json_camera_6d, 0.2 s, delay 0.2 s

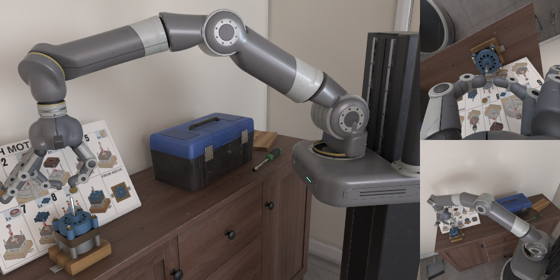R -343 110 857, 3 95 31, -92 15 -35, 12, tips 0 -19 158, 30 122 159, 0 16 160, -30 125 157. Base. Camera 555, -3 -95 -31
{"arm": {"position": [-0.343, 0.110, 0.857], "rotation": [0.382, 0.279, -0.881, -0.924, 0.146, -0.354], "gripper": 0.012, "thumb": [0.000, -0.019, 0.158], "index": [0.030, 0.122, 0.159], "middle": [0.000, 0.016, 0.160], "ring": [-0.030, 0.125, 0.157]}, "base": [0.000, 0.000, 0.000]}

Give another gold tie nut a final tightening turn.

{"arm": {"position": [-0.352, 0.115, 0.859], "rotation": [0.637, 0.222, -0.738, -0.770, 0.222, -0.598], "gripper": 0.012, "thumb": [0.000, -0.019, 0.158], "index": [0.030, 0.126, 0.156], "middle": [0.000, 0.016, 0.160], "ring": [-0.030, 0.124, 0.157]}, "base": [0.000, 0.000, 0.000]}
